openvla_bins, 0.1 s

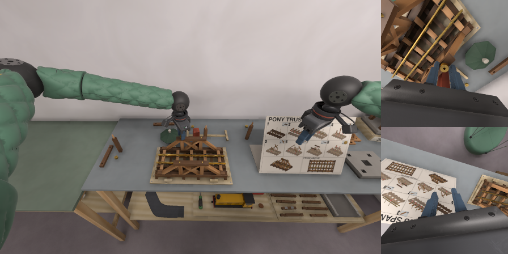R 437 48 580, 1 73 69, -89 32 -33, 34. L -47 44 778, 0 72 69, -47 -61 64, 26. Base. Head 1 43. Camera 1597, 0 -73 -69

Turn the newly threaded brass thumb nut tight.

128 128 128 128 128 128 79 128 128 128 126 98 100 60 128 128 128 128 128
